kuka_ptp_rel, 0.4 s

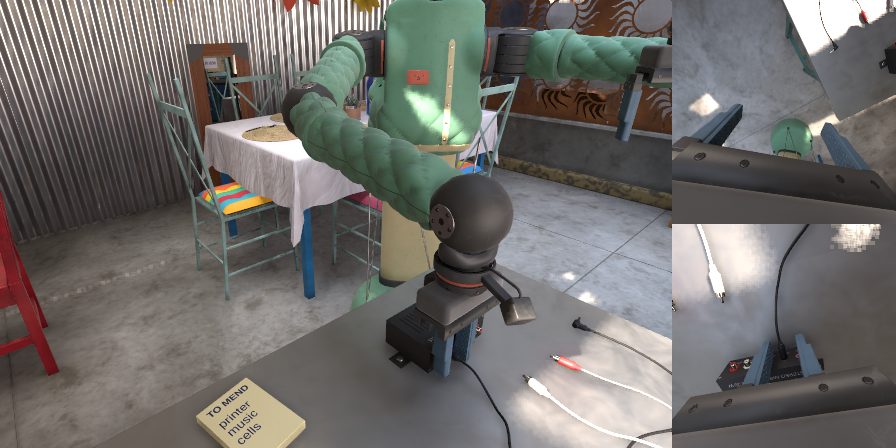R joints 82 9 -84 44 -99 87 -10, 1050 -40 21, 0 0 -100, 70 -72 0, 33. L joints 86 48 -69 98 89 -108 50, 809 284 264, 0 0 -100, 0 -100 0, 110. Torso joints 641. Camera 1476 -137 417, -90 -11 -43, -11 99 -2

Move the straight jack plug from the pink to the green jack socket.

R: PTP_REL {A1 0.54, A2 0.11, A3 0.13, A4 0.33, A5 0.20, A6 0.57, A7 0.20}
